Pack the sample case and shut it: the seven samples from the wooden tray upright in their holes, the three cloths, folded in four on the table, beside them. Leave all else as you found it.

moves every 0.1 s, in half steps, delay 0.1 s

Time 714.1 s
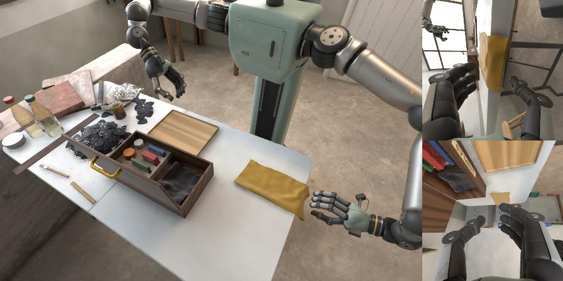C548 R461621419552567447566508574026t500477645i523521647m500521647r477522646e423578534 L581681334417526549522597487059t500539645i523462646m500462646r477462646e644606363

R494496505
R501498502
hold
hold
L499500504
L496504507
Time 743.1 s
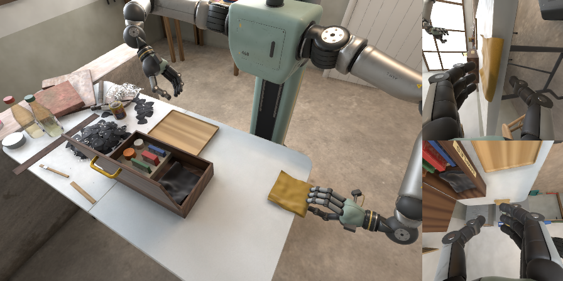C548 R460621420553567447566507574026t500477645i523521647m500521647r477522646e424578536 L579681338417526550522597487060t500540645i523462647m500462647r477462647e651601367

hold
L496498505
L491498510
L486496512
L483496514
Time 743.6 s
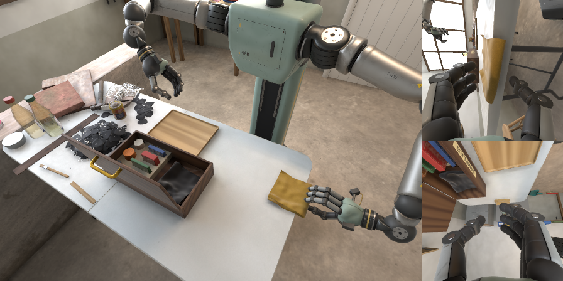C548 R460621420553567447566507574026t500477645i523521647m500521647r477522646e424578536 L578681339417526550522597487060t500540645i523462647m500462647r477462647e652601368

L483496514
L484498512
L486496510
L491496510
L494496506
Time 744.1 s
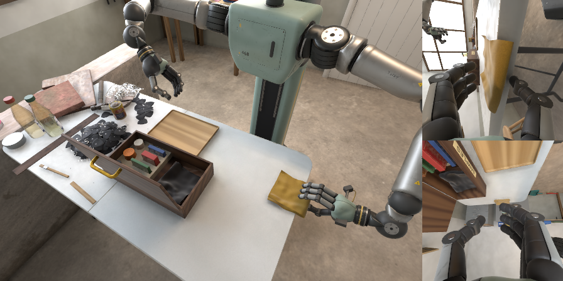C548 R460621420553567447566507574026t500477645i523521647m500521647r477522646e424578536 L574681342417526550522597487060t500540645i523462647m500462647r477462647e652600368

L497496503
L499492502
L499488502
L501484502
L501480502
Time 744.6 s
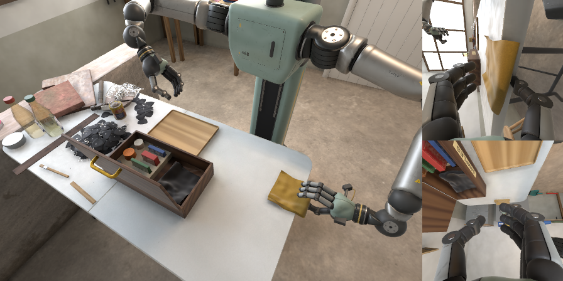C548 R460621420553567447566507574026t500477645i523521647m500521647r477522646e424578536 L573679343417526549522597487060t500540645i523462647m500462647r477462647e653600369

L501482502
L501486502
hold
hold
hold
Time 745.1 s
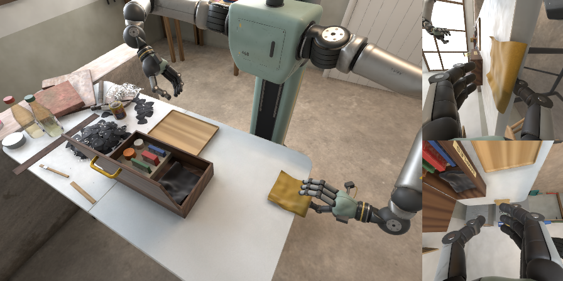C548 R460621420553567447566507574026t500477645i523521647m500521647r477522646e424578536 L573676343417526549522597487060t500540645i523462647m500462647r477462647e654598370

L502500501t500497500i500504500m500503500r500503500
L502504501t500495500i500505500m500505500r500505500
L502504501t500495500i500505500r500505500
L502504501t500495500i500505500m500505500r500505500
L502504501t500495500i500505500m500505500r500505500
L502504501t500495500i500505500m500505500r500505500
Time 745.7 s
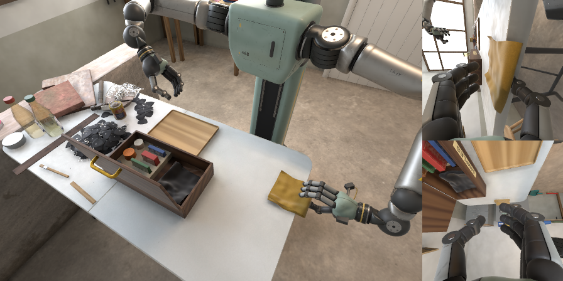C548 R460621420553567447566507574026t500477645i523521647m500521647r477522646e424578536 L574678342417526549522597487050t500535645i523467647m500467647r477467647e654599369

L502504501t500495500i500505500m500505500r500505500
L502504501t500495500i500505500m500505500r500505500
L502504501t500495500i500505500m500505500r500505500
L502502501t500495500i500505500m500505500r500505500
L502504501t500495500i500505500m500505500r500505500
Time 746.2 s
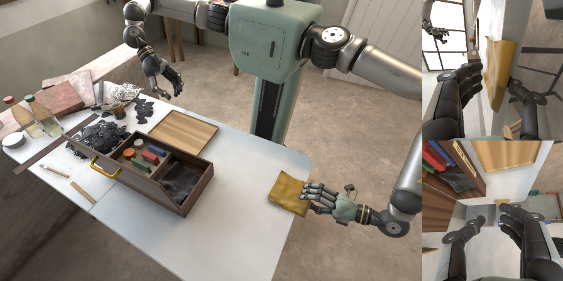C548 R460621420553567447566507574026t500477645i523521647m500521647r477522646e424578536 L574679342417526550522597487036t500528645i523475647m500474647r477475647e653599369

L502504501t500495500i500505500m500505500r500505500
L502504501t500495500i500505500m500505500r500505500
L502504501t500495500i500505500m500505500r500505500
L504504501t500495500i500505500m500505500r500505500
L504504499t500495500i500505500m500505500r500505500
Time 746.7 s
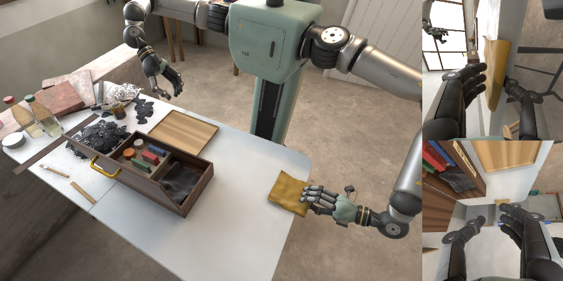C548 R460621420553567447566507574026t500477645i523521647m500521647r477522646e424578536 L575681342417526550522597487023t500522645i523482647m500481647r477482647e652600368

L502504499t500495500i500505500m500505500r500505500
L502504501t500495500i500505500m500505500r500505500
L501504502t500495500i500505500m500505500r500505500
L502504501t500495500i500505500m500505500r500505500
Lt500495500i500506500m500505500r500505500
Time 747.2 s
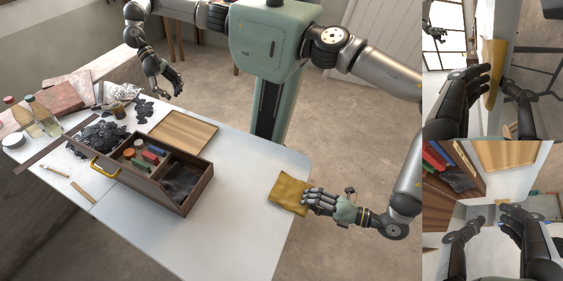C548 R460621420553567447566507574026t500477645i523521647m500521647r477522646e424578536 L576682341417526550522597487009t500515645i523489647m500488647r477489647e652601368

Lt500495500i500506500m500505500r500506500
Lt500494500i500506500m500506500r500506500
Lt500494499i500507499m500507499r500506499
Lt500493499i500508499m500508499r500507499
Lt500495498i500505498m500505498r500504498
Lt500490496i500507497m500507497r500506498
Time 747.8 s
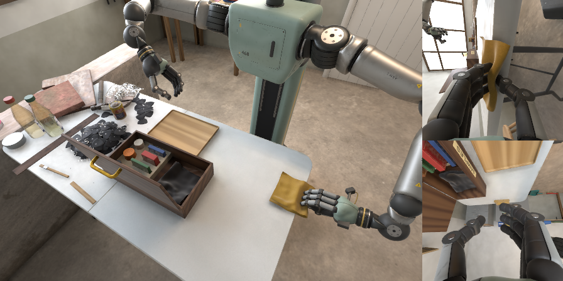C548 R460621420553567447566507574026t500477645i523521647m500521647r477522646e424578536 L576682341417525550522597487003t500512646i523493649m500491648r477493648e652601368

Lt500486494i500510496m500510496r500508497
Lt500485494i500509496m500511496r500508497
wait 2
Lt500487494
L496500505
L496490505497504495500
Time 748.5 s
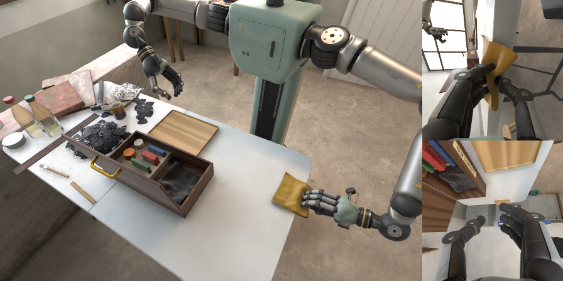C548 R460621420553567447566507574026t500477645i523521647m500521647r477522646e424578536 L576682341417525550522597487002t500510646i523496647m500490649r477495647e652601368

L495478503497508491500
L495464503498510487500
L497456503496512484500
L498452501495514482500
L498454501496516480500
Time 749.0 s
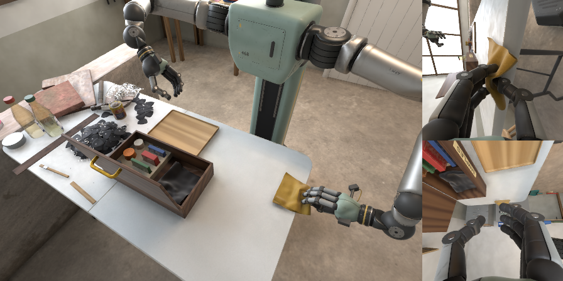C548 R460621420553567447566507574026t500477645i523521647m500521647r477522646e424578536 L575676341423533554529594484000t500508645i523501645m500490649r477499646e650596366

L496456499492512479500e476480482
L494456500488510478500
L494460505486508477500
L491462503486508477500
L489462503486508477500
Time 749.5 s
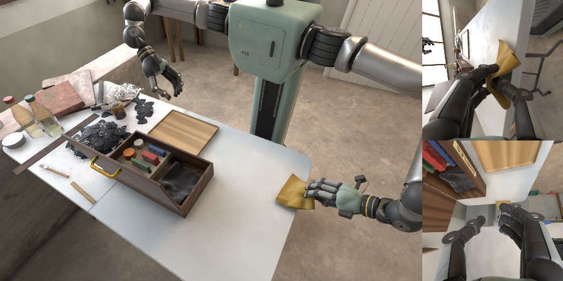C548 R460621420553567447566507574026t500477645i523521647m500521647r477522646e424578536 L574664341438554557547584471000t500508645i523502644m500490649r477500645e648589364

L485462502484508476500
L485462502484506476500
L486462504484504476500
L482458503484500478500
L480454502481498480500
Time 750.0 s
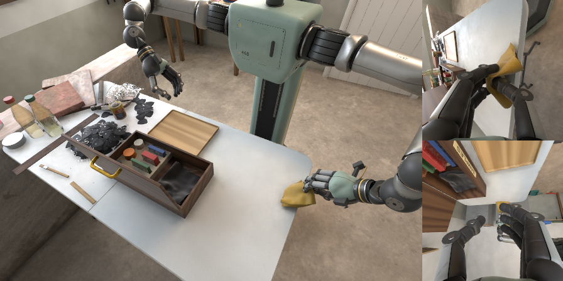C548 R460621420553567447566507574026t500477645i523521647m500521647r477522646e424578536 L571656341454572552560568458000t500508645i523502644m500490649r477500645e647586363

L479454502481498480500e489470495
L475456501481498480500e481458492
L473462500481496480500e475452492
L472466502481496482500e473456492
L472472504484496485500
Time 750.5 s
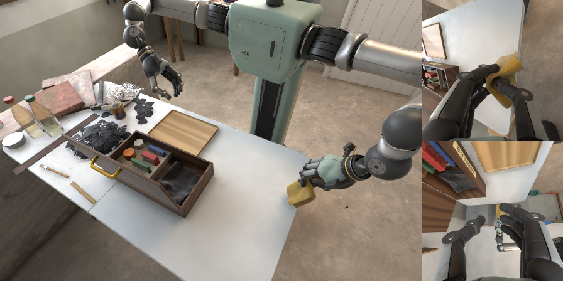C548 R460621420553567447566507574026t500477645i523521647m500521647r477522646e424578536 L565645340469588537573547450000t500508645i523502644m500490649r477501645e643577362

L469480505488496490500
L467484505489496495500
L467484505490496497500
L480490504494498498500
hold
